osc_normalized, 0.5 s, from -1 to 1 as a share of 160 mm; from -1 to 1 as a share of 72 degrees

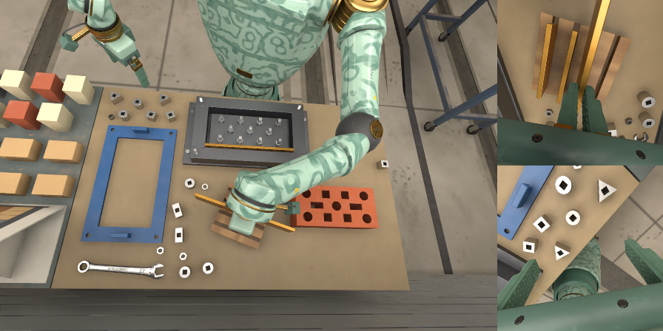R 392 -264 139, 0 0 -100, -29 -96 0, 110. L 613 181 116, 0 0 -100, 100 8 0, 8. Base. Camera 699 166 691, -33 -4 -94, -40 91 10

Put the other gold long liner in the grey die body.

[0.000, 0.000, 0.000, 0.000, 0.000, 0.000, -1.00, -0.639, -0.227, 0.186, -0.003, 0.003, 0.092, 1.00, 0.000, 0.000, 0.000]
